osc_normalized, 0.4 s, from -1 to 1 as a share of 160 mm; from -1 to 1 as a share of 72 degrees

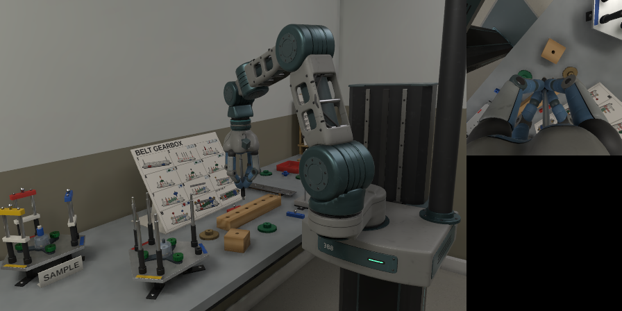R 105 -327 182, -1 0 -100, 4 -100 0, 6, tips 0 -12 156, 13 0 157, 0 13 156, -12 0 157. Base. Camera 901 335 492, -74 -64 -22, -65 76 -4

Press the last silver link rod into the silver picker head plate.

[0.583, 0.187, 0.040, -0.001, 0.005, 0.064, 1.00, 0.000, 0.000, 0.000, 0.000, 0.000, 0.000, 0.000, 0.000, 0.000, 0.000, 0.000, 0.000, 0.000, 0.000, 0.000]
